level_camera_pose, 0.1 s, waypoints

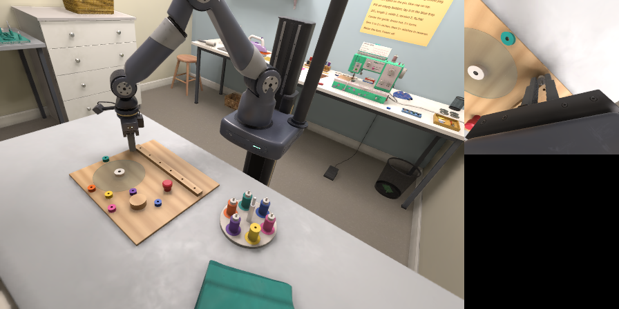R -283 512 694, 1 100 0, -42 0 91, 17. Base. Camera 546, 8 58 81, 99 -14 0
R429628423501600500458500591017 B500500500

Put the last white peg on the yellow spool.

R430621423501600500458500591012
